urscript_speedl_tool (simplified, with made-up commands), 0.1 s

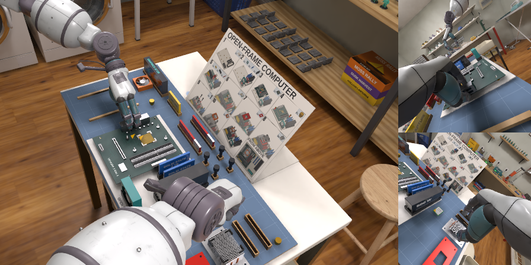R 94 746 397, 1 100 0, 67 0 74, 48, tips 22 24 154, 30 92 155, 6 92 155. L -159 875 806, 23 91 -36, -46 42 78, 18, tips 21 -40 153, 28 -78 154, 6 -78 155. Camera 926, 6 75 66, 100 -8 0

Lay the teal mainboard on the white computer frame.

right: speedl(in_tool([0.000, 0.000, 0.000, 0.00, 0.00, 0.00]), a=5)
right: rq_move(153)
right: set_thumb([0.000, 0.000, 0.000])
right: set_index([0.000, 0.000, 0.000])
right: set_middle([0.000, 0.000, 0.000])
left: speedl(in_tool([0.000, 0.000, 0.000, 0.00, 0.00, 0.00]), a=5)
left: rq_move(245)
left: set_thumb([-0.010, 0.180, 0.060])
left: set_index([-0.010, -0.120, 0.040])
left: set_middle([0.000, -0.060, 0.030])
